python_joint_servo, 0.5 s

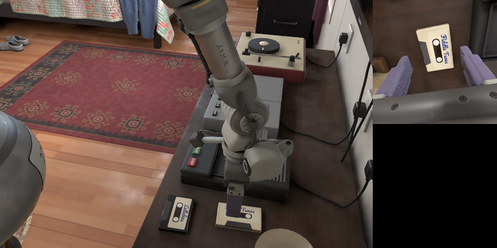R joints 27 66 3 90 -8 24 22, 500 -213 78, 0 0 -100, 65 76 0, 78. Torso joints 237. Camera 169 -595 645, 39 70 -60, 87 -50 -1
arm.servo_j([0.469, 1.159, 0.060, 1.575, -0.135, 0.413, 0.380])
arm.gripper.move(0.078)
torso.move(0.237)

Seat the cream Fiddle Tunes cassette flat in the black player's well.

arm.servo_j([0.469, 1.259, 0.057, 1.469, -0.134, 0.417, 0.373])
